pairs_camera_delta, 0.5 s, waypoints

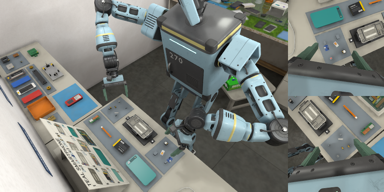R -161 4 1184, 13 94 32, -98 18 -12, 110. L 128 228 976, -46 64 61, -16 -73 66, 109. Base. Camera 1845, -4 -66 -75

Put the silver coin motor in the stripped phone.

R: position x=+0 y=+0 z=+0 | L: position x=+37 y=+37 z=+40 rotation rx=+0.6 ry=+2.7 rz=-0.1 grip=-83 | base forward=+0 left=+0 turn_left=+0.0
